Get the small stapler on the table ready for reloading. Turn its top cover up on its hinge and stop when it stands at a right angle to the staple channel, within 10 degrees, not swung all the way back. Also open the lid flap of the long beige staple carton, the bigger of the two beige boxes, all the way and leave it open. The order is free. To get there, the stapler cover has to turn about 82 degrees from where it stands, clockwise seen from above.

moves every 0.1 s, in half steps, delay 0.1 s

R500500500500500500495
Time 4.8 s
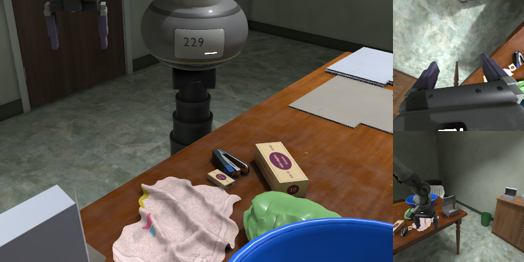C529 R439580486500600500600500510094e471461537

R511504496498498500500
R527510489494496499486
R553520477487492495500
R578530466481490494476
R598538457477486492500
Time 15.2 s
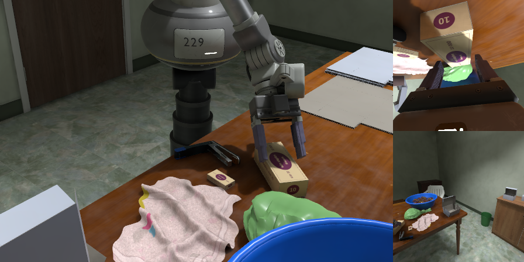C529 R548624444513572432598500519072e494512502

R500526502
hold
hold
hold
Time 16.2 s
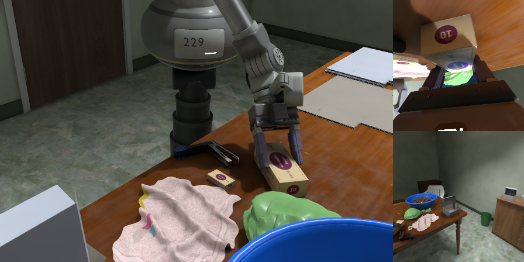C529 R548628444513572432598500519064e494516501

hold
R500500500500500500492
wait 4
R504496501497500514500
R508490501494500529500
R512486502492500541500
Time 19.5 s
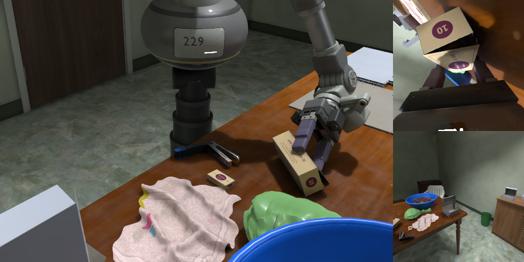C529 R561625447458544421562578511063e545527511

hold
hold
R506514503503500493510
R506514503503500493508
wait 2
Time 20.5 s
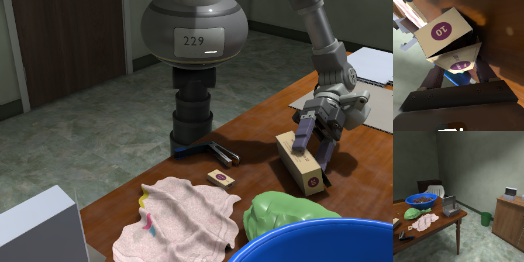C529 R562625447460547421565575512069e544526511

R480498496505498487500
R469496494505500483497
R463492493505500485500
R474492495502500488500
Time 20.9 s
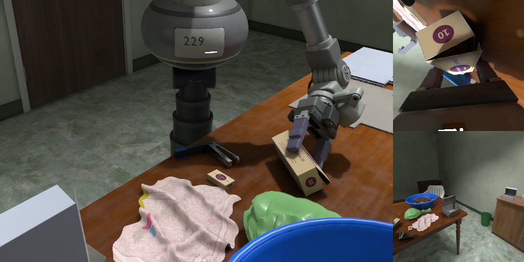C529 R559625447464551422570570514071e541523509

hold
hold
R500500500500500500492
hold
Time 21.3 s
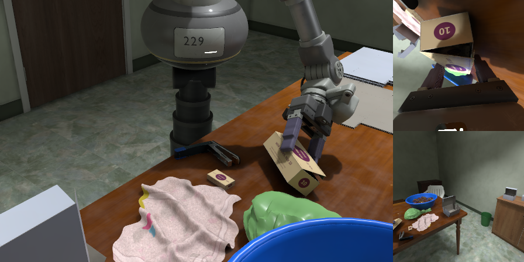C529 R556624446466553422572568514062e537520508

R500500500500500500492
hold
R498498500501500496500
R492498499503500484500
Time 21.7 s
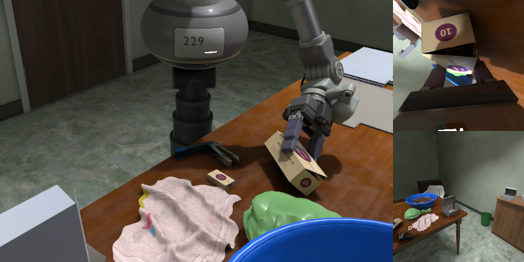C529 R556624446466553422572568514061e537520508

R484496497506500469500
R478496496508500457500
R476498496509500451500e408462479
R478500498510500449500
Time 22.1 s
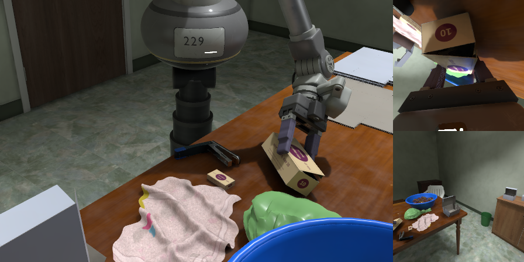C529 R554624446476560424583554516061e531516506

R480500498510500449500
R480502498510500449500
R482504497510500449500
R482510497512500449500e384512490
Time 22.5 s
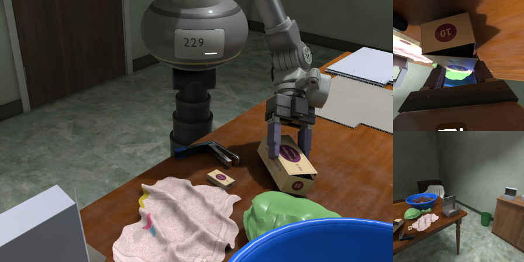C529 R551625445495569428594527519061e516512503

R482512497511500451510e383522494
R486510497507500465507
R492504499
hold
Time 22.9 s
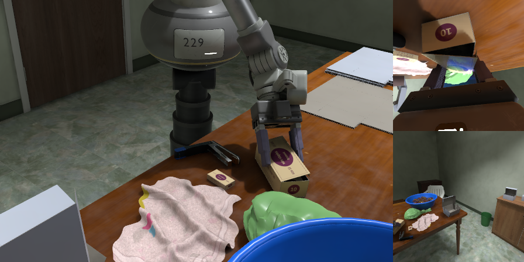C529 R548627444512572432598502519061e498514501

R500498502500500498500
hold
hold
R500500500
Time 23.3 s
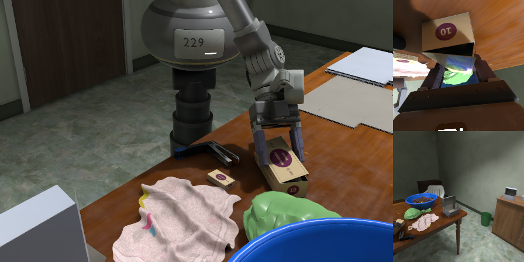C529 R548626445513572432598500519068e496514501

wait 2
R498484500500502500500
R494470501
R488468500
R486476499500502500500
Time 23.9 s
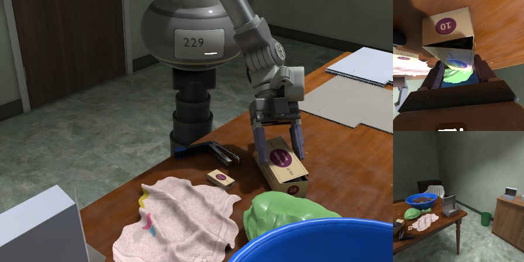C529 R548624445513572432598500519068e496513502

R486480497
R486474497
R480462496
R474456497
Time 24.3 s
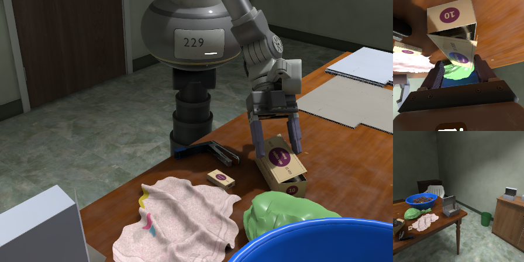C529 R546620444512572432598500518068e494509503

R466454496
R459458492
R449466490e459470515
R443478489
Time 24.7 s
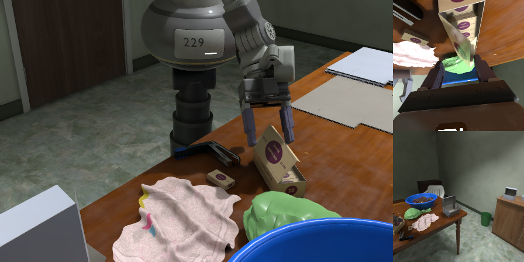C529 R540613443512572432598500518068e491502505

R439492489
R439504491
R441516491
R443526491
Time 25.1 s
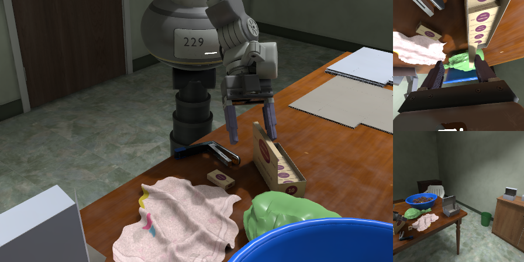C529 R531612442512572432598500518068e484499507

R453532491
R463534493
R474532495
R482530497
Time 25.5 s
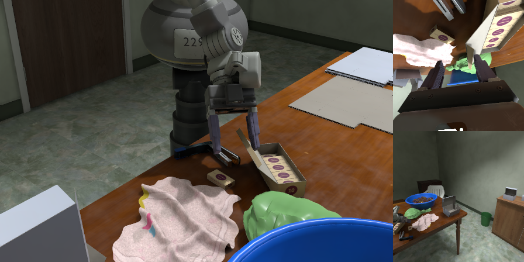C529 R523617440512572432598500518068e478503507

R490526498
R494520499
R496512499
hold
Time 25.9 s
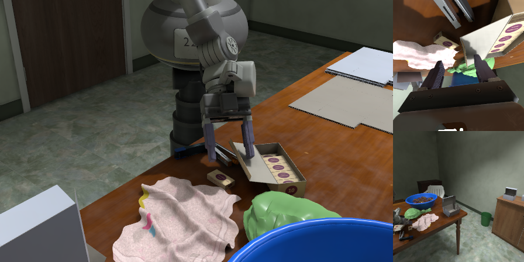C529 R521621440512572432598500518068e476507506

hold
hold
R500482502
R499462504500500500503e496468509
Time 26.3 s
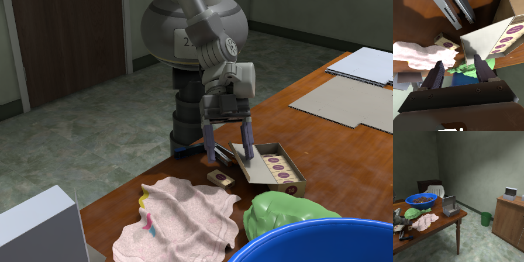C529 R521621440512572432598500518068e476508506

R498432510e494438519
R498414522502500500509e495418528
R495408548
R492414574506500501517
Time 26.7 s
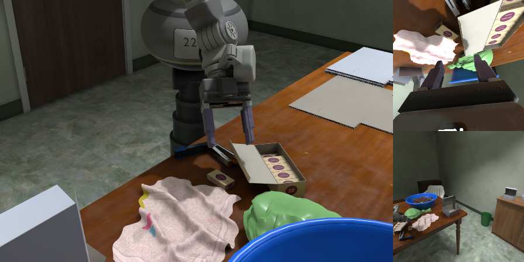C529 R521611442512572432598500518075e475500509

R489422593506500501500
R487428601508500501506
R489434602508500501500
R488438595508500501503e496418556
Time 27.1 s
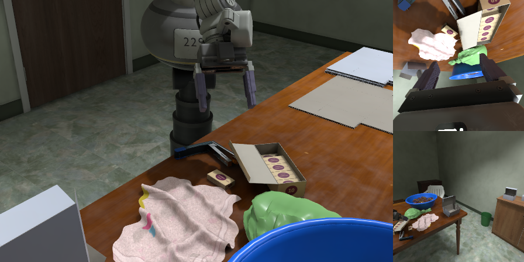C529 R519598456512574434598500518091e474484516

R491450580e497434550
R493462560504500501500e497452540
R497478536504500501500e501470525
hold
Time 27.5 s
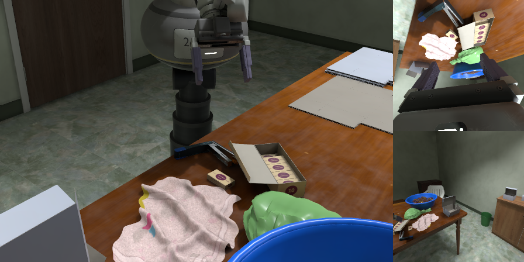C529 R517590469512576436598500518094e473473524

hold
hold
hold
hold
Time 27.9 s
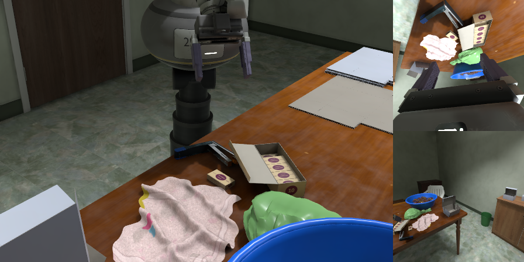C529 R517589470511577437598500518094e473471526

hold
hold
hold
hold
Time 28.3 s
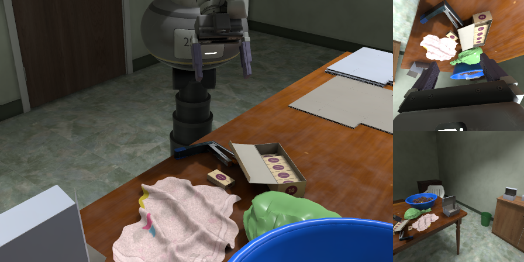C529 R517589470511577437598500518094e473471526

hold
